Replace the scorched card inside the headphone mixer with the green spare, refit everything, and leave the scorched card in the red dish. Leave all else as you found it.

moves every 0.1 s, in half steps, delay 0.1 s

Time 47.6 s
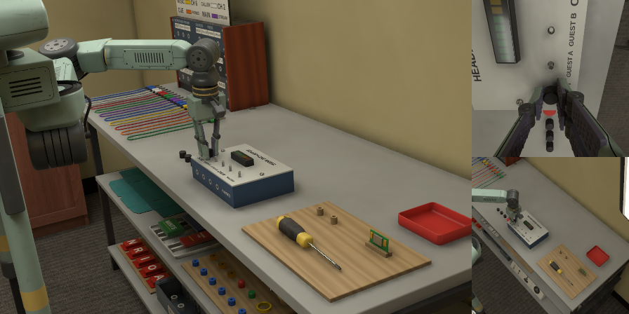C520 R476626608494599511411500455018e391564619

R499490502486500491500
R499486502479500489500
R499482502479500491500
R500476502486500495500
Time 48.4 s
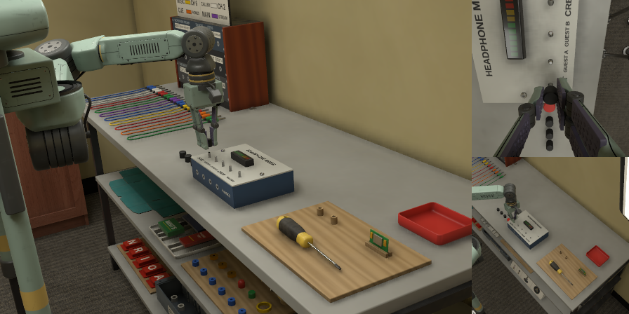C520 R476620608500600500411500455018e387566619

R500500500
R500496500
R499482502
R496468509
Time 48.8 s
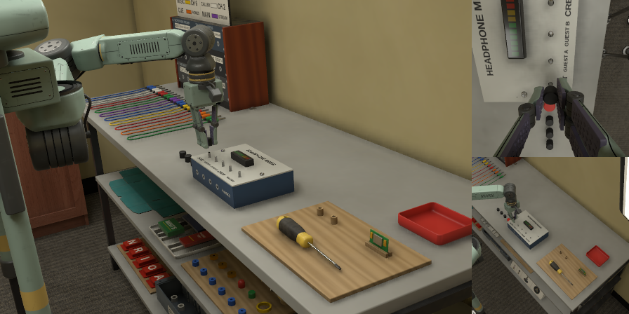C520 R476618609500600500411500455018e387565619

R484466535
R470472563
R460490581
R458506590
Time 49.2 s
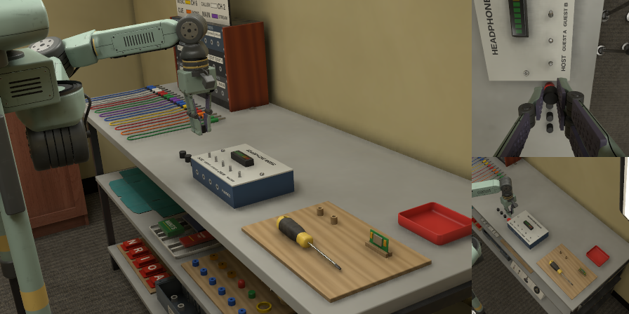C520 R470613620500600499411500455018e381565617

R454514593
R454516593
R455516595
R454516593502500500500
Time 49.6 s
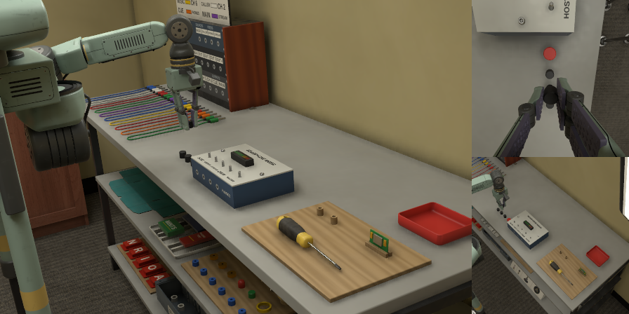C520 R460616641500600499411499455018e375570616

R456516591
R459522588
R466548572
R475574551
